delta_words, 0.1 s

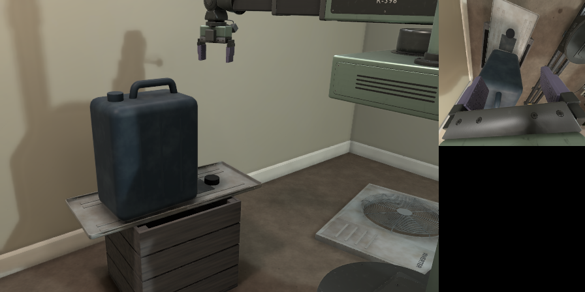R -9 161 1349, 0 100 0, 89 0 -45, 94. Camera 1006, 1 34 94, 100 -2 0

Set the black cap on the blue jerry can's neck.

R down 28
